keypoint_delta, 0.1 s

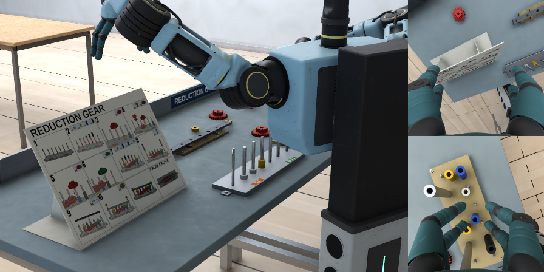R 377 640 2069, 28 94 20, 58 0 -81, 29, tips 19 -23 131, 19 22 131, -19 23 131, -19 -23 131. L -217 345 1625, 0 100 0, 86 0 51, 112, tips 19 66 131, 19 -66 131, -19 -66 131, -19 66 131. Base. Camera 733, 0 34 94, 100 0 0

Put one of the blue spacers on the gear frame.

R499518501503499496498499503t500500500i500500500m500499500r500500500 L500500500 B500500500
